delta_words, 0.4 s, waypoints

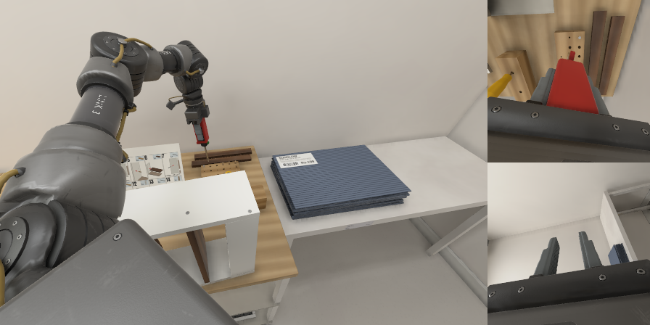R 603 375 -301, 72 0 69, 0 100 0, 32. L -167 460 681, 8 100 -3, 9 2 100, 42. Base. Head 38 42. Camera 696, 0 67 74, 100 0 0

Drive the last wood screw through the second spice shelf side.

R right 0 L left 26 down 32 away 22 tipaway 2 ccw 6 tipleft 5 close 10
